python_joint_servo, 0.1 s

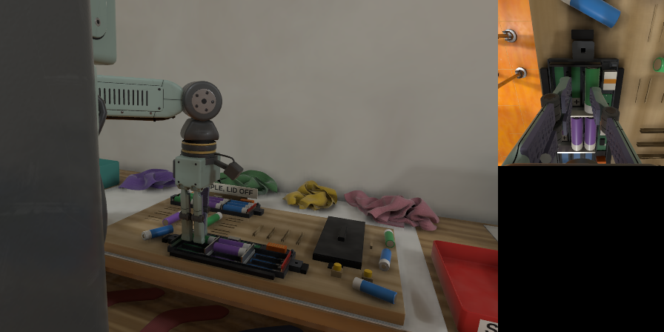R joints -66 100 84 120 79 89 40, 640 32 59, 1 0 -100, 100 -9 1, 23. Torso joints 618. Base. Camera 66 -214 316, 95 25 -20, 26 -96 5
arm.servo_j([-1.146, 1.747, 1.473, 2.100, 1.376, 1.558, 0.701])
arm.gripper.move(0.023)
torso.move(0.618)
base.move(0.000, 0.000, 0.000)

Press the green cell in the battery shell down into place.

arm.servo_j([-1.136, 1.770, 1.454, 2.075, 1.344, 1.577, 0.660])
